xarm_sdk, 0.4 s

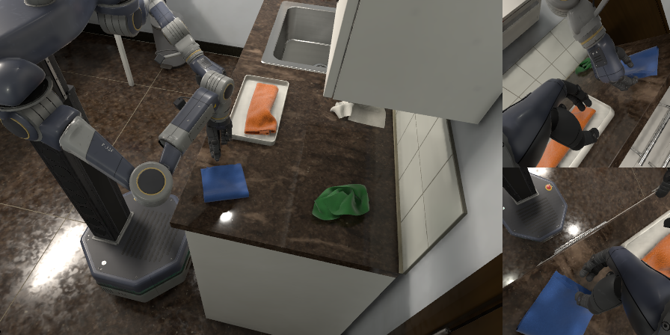R 427 -8 953, 22 -54 -81, -31 75 -58, 25, tips 15 27 124, 24 67 125, 6 67 125, -10 40 66, -22 39 60. L 376 160 1014, 30 -17 -94, -82 46 -35, 39, tips 15 -20 124, 24 -74 125, 6 -74 125, -10 -40 66, -22 -39 59. Base. Camera 658 -655 1761, -11 61 -79, 97 23 3
right.set_servo_cartesian([426.8, -8.4, 953.3, -144.5, -0.3, -157.7])
right.set_gripper_position(225)
right.move_thumb(14.9, 26.9, 124.2)
right.move_index(23.6, 67.2, 125.3)
right.move_middle(6.3, 67.4, 125.3)
right.move_ring(-9.7, 40.0, 66.0)
right.move_little(-21.6, 39.0, 59.6)
left.set_servo_cartesian([376.5, 159.5, 1013.9, -159.7, -0.2, -119.2])
left.set_gripper_position(346)
left.move_thumb(14.7, -20.0, 124.0)
left.move_index(23.6, -74.1, 125.0)
left.move_middle(6.2, -74.0, 125.3)
left.move_ring(-9.8, -40.0, 66.2)
left.move_little(-21.8, -38.6, 59.2)
base.move(0.0, 0.0, 0.0)

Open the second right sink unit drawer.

right.set_servo_cartesian([425.0, -2.6, 983.1, -156.0, 0.0, -162.3])
right.set_gripper_position(252)
right.move_thumb(15.0, 25.5, 124.3)
right.move_index(23.6, 68.3, 125.2)
right.move_middle(6.3, 68.5, 125.3)
right.move_ring(-9.7, 40.1, 66.1)
right.move_little(-21.7, 39.5, 59.2)
left.set_servo_cartesian([376.5, 159.1, 1013.9, -159.7, -0.1, -119.2])
left.set_gripper_position(349)
left.move_thumb(14.8, -20.2, 124.0)
left.move_index(23.5, -73.5, 125.0)
left.move_middle(6.2, -74.1, 125.2)
left.move_ring(-9.5, -40.6, 65.8)
left.move_little(-21.5, -38.5, 59.2)
base.move(-0.1, 0.0, 0.0)
